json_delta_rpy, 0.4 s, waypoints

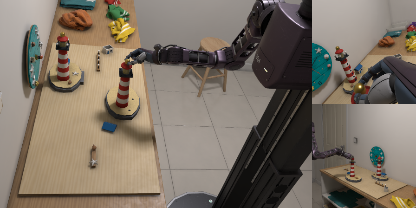R 490 -351 275, 83 17 -53, 20 -98 0, 6, tips 12 27 104, 16 54 106, 5 36 55, -8 34 49, -18 34 44. Base. Camera 669 784 1032, -22 -74 -64, -98 14 17

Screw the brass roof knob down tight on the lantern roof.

{"arm": {"position": {"x": 0.1, "y": -0.4, "z": 1.3}, "rotation": {"roll": 0.1, "pitch": 0.0, "yaw": 0.0}, "grip": 0.19, "thumb": {"thumb_x": 0.6, "thumb_y": -7.7, "thumb_z": 0.2}, "index": {"index_x": 0.0, "index_y": 7.0, "index_z": -0.8}, "middle": {"middle_x": 0.0, "middle_y": 0.0, "middle_z": 3.9}, "ring": {"ring_x": 0.0, "ring_y": 0.0, "ring_z": 2.9}, "little": {"little_x": 0.1, "little_y": 0.4, "little_z": 0.9}}, "base": {"forward": 0.0, "left": -0.1, "turn_left": 0.0}}
